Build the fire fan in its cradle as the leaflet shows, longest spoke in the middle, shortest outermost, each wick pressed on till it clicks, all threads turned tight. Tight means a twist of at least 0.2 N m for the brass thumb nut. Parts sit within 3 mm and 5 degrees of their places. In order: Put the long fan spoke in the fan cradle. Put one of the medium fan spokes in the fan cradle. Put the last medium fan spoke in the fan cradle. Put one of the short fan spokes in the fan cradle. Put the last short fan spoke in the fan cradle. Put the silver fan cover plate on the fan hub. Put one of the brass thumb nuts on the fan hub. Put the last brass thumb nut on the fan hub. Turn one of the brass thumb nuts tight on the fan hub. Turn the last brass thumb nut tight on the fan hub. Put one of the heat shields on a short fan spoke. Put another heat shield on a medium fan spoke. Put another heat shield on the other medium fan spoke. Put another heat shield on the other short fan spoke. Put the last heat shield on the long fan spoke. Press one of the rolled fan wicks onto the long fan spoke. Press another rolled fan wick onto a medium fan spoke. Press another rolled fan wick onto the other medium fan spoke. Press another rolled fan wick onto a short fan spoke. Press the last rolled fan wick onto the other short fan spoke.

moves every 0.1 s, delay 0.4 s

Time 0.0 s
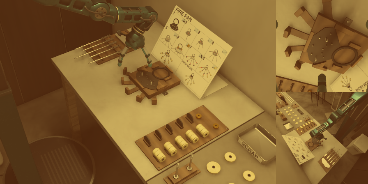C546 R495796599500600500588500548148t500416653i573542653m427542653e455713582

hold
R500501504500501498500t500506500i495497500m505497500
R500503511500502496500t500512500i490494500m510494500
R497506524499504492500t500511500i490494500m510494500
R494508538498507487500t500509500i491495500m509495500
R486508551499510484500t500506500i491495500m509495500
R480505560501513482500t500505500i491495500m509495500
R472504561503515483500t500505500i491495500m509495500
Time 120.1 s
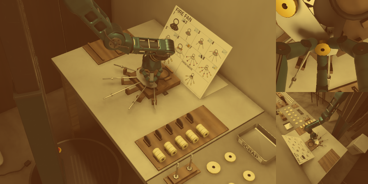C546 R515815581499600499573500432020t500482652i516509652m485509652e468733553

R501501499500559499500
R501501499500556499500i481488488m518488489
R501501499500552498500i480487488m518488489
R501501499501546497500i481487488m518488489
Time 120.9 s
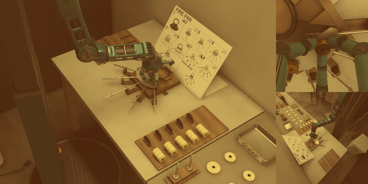C546 R516815581499600500425500434019t500482652i516509652m485509652e442742548

Ri481487489m518488489
Rt500514493i482488489m517489490
R501500500499498500500t500507497i491494496m509494496
R501498500499496502500t500499500i499500500m500500501
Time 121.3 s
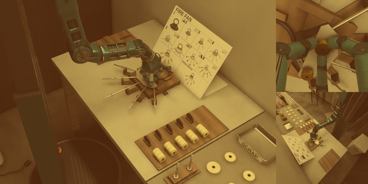C546 R516815581503600502412504453019t500482652i517510652m485509652e439742548

R501497499499489503500i501500500m499500500
R501498499499481501500t500499500i501501500m499501500
R501499499499470500500t500499499i501501499m499501499
R500499500500461500500t500497500i502501500m498501499
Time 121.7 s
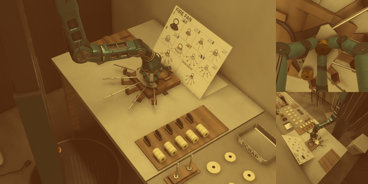C546 R516814581501600501413502451021t500481652i517510652m484509652e440742548

R501499500500452500500t500497500i502501500m498501499
R501500500500444500500t500498500i502501500
R502500500501439500500m498501500
R502500500501438500500t500499500
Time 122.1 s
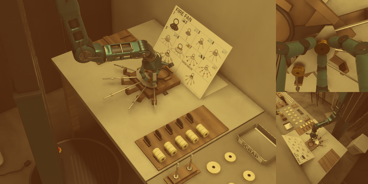C546 R515814581500600500445500417027t500479652i520511652m482511652e443741548

R501500500500438500500t500498500
R500500500499438500500t500498501m499501501
R500499500499437501500
R500499500499437501500
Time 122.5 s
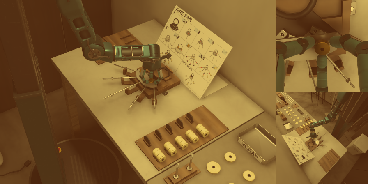C546 R516814581501600500516500401030t500477652i521512652m480512652e456738550

R500500500499438501500
R500500500499438500500
R501499500499438500500
R500499500499437500500
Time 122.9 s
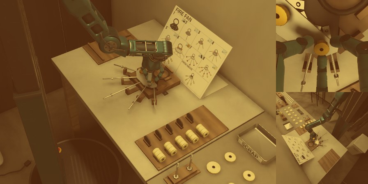C546 R516814581501600501591500460033t500475653i521512652m479512653e472731556

R500500500499437500500
R500500499499437499500
R501500500499438499500
R500500500499438499500
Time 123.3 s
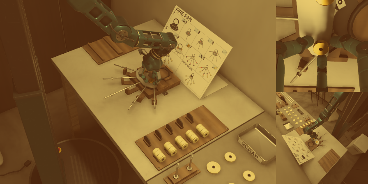C546 R516814581500600501589499545033t500475653i521512652m479512653e478725564

R500500500499438499500
R499500499499437498500
R500500500500437498500
R500500500500438499500
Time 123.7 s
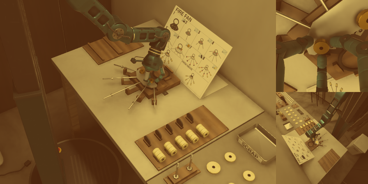C546 R516814581499600501522499597033t500475653i521512652m479512653e470730567

R500500500500438499500
R500501500500438499500
R500501500501440499500
R500500500501445499500
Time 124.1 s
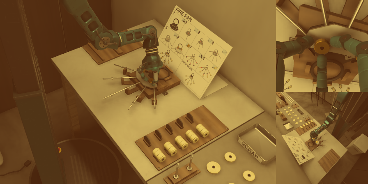C546 R516814581499600500439499579033t500475653i521512652m479512653e454737560

R500499500502450498500
R500499500502457496500
R500500500502465494500
R500500500501480495500
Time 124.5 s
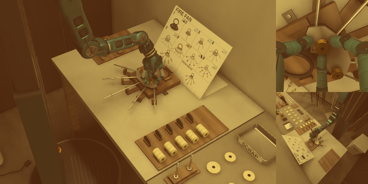C546 R516814581498600499402499518033t500475653i521512652m479512653e443741552

R501500499501493498500
hold
hold
R500500500499502502500t500504500i498499501m504498500
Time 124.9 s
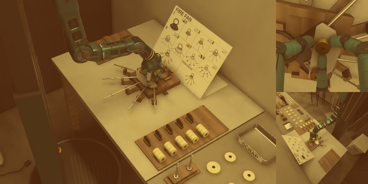C546 R516814581505600501405505470033t500475653i521512652m479512653e438742548

R500500500498506504500t500506500i497498501m505497500
R500500500498515504500i496498501m505497500
R500500500499524502500i497499499m502499499
R500501500500534501500t500506497i492495496m508495496
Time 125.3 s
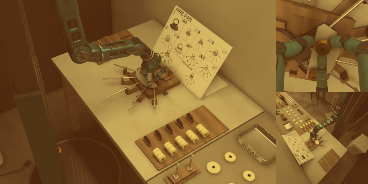C546 R516814580503600502405504470032t500476653i521512652m479512653e438742548

R500502501500542500500t500511495i486492493m514492493
R501502501500551500500t500512494i486492493m516491492
R501502501500558500500t500514493i484491491m518490490
R501502501500562500500t500516493i482490490m519489489
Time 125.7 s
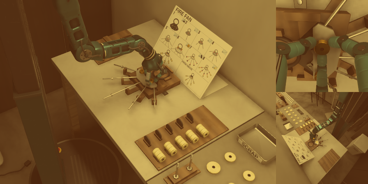C546 R516814580499600500400499501023t500481653i517510652m483510653e441742550

R501502500499563500500t500516492i481489489m520488488
R501502500499563500500t500517492m521488488
R501502500500562501500
R501502500501562501500m520488488
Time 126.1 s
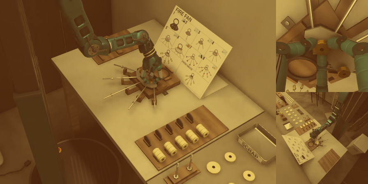C546 R516815581500600501430499571020t500482652i516509651m484509652e450739558

R501502500501563501500
R501501500500563501500
R501501500501563501500
R501502500501563501500
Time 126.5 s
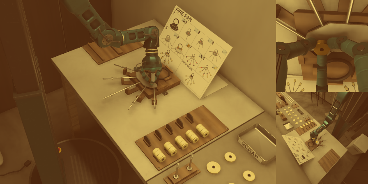C546 R516815581501600500521499598019t500482652i516509651m485509652e465732566

R500501500501563501500t500516492i482489490m519488489
R500501500502563500500
R500502500502563500500i483489490m519488489
R500502500502563500500i483489490m519488488
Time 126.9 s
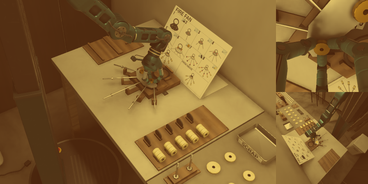C546 R516815581501600499583500555019t500481652i516509651m485509652e478725567

R500502500502563500500i483489490m518488488
R500502500502563499500m518488489
R500502501501563499500m518487489
R500502501501564499500i483489490m519487488
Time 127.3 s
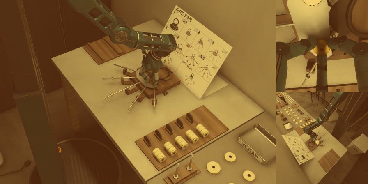C546 R516815580500600499596499471019t500481652i516509651m485509652e476728559

R500502501502563499500t500517491i483489490m519487488
R500502500502563499500i483489490m519487488
R501502501501562499500i483489490m519487488
R501502501500558499500i482488489m519486487
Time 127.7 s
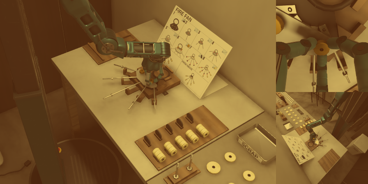C546 R516815580500600498538498408019t500482652i516509651m485509652e462736551

R501501501500552498500t500518491i482488489m520486487
R501501500501547497500i482488489m520486487
R500502500502541496500i482488489m520485487
R501501501503531496500i482488489m520485487
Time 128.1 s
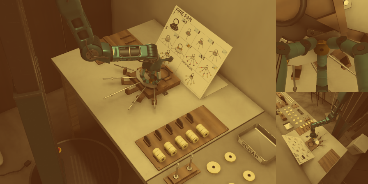C546 R516815580499600499455498411019t500482652i516509651m485509652e447741549

R501501501502516497500i482488489m520485487
Ri482488489m520485487
Ri482488489m520485487
R501501501500500499500i482488489m520485487
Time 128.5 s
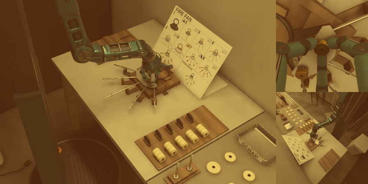C546 R515815580502600501414502449019t500482652i516509651m485509652e439742548

Ri482487489m520485487
Ri482487489m520485487
R502500500500499500500t500510496i490493495m511491494
R502499501499496502500t500501500i499499500m501499500
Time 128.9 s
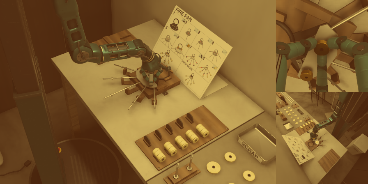C546 R515815580503600501412503453019t500482652i516509651m485509652e439742548

R502498501499491503500t500499500i501500500m499500500
R502498501499482502500t500499500i501501500m499501500
R501499500500473501500t500498499i501501499m499501499
R500499500500463500500t500498499i501501499m499501499
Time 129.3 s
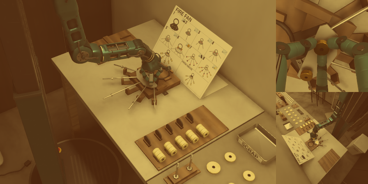C546 R516815580501600500413501450022t500481652i517510652m484509652e439742548

R500500500501454500500t500497499i502501499m498501499
R501500500501445500500t500498500i501501500
R501500500500440500500i501501501m498501501
R502500500500438500500t500499501i501501501m498501501
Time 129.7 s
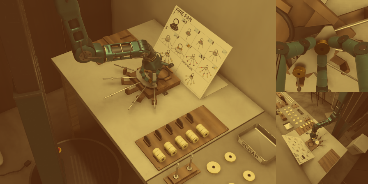C546 R516814580500600499435499424026t500478652i518511652m482510652e443741548

R501500500500437501500
R501500500500437501500i501501500
R500500500500438501500t500499500
R500500500499438501500
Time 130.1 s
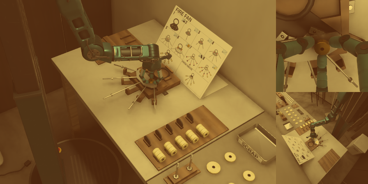C546 R516814581501600500511499401030t500476652i520512652m480512652e455739550

R500499500499438500500
R500499500499437500500
R499500499499437500500
R500500500499437500500
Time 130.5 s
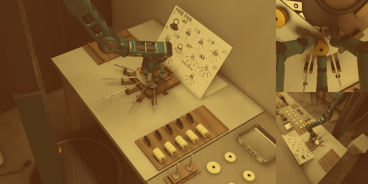C546 R516814581501600501584500445032t500475652i521512652m479512652e471731555

R500500500499438500500
R500499500498438500500
R500500500499438499500
R500500500499438499500
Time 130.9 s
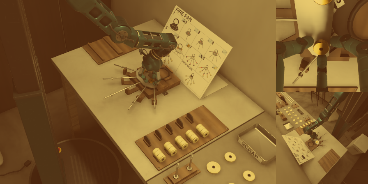C546 R516814581501600502595499531032t500475652i521512652m479512652e478725564

R500500500499437499500
R500500500499437499500
R499501499500438499500
R499501499500438499500
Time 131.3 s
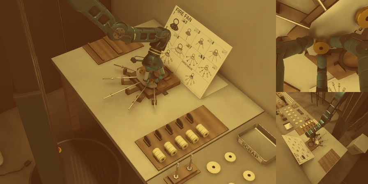C546 R516814581500600501537499593032t500475652i521512652m479512652e470729567

R500500500500437499500
R500500501500437499500
R500500500501440499500
R500500500501445499500
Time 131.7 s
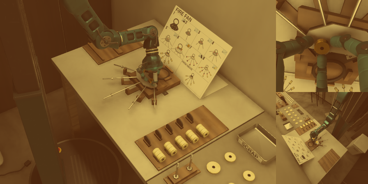C546 R516814580499600500443499582032t500475652i521512652m479512652e455737561

R501500500501449499500
R500500500502455497500
R500500499502463495500
R500500499502477495500
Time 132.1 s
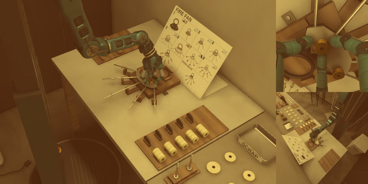C546 R516814581499600499403499522032t500475652i521512652m479512652e444741552

hold
R500500500
R500500500500500500500
hold
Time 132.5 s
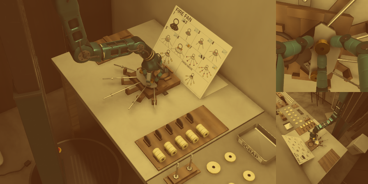C546 R516814581504600501404504471032t500475652i521512652m479512652e438742548

R500500500t500502500i499499500m502499500
R500500500499502502500t500504500i496498500m504498500
R500500500498506504500t500504500
R500500500499514504500t500504500i496498500m504498500
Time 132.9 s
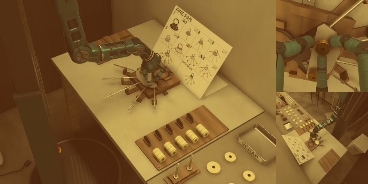C546 R516814581504600502405505469032t500475652i521512652m479512652e438742548

R500500500500522502500t500502500i499499500m501499500
R500501500500532501500t500504498i495497497m507496497
R500502500499541500500t500509496i489493494m512493493
R500502501499551500500t500513494i484491491m517490490
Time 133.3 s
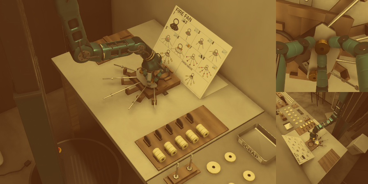C546 R516814580500600500402500478025t500479652i518510652m482510653e440742549

R501502501500558500500t500514493i483490490m518490489
R501502501500562500500t500515492i482489489m520489488
R501501501500563500500i481489489m521488488
R501501501500563500500m521488487
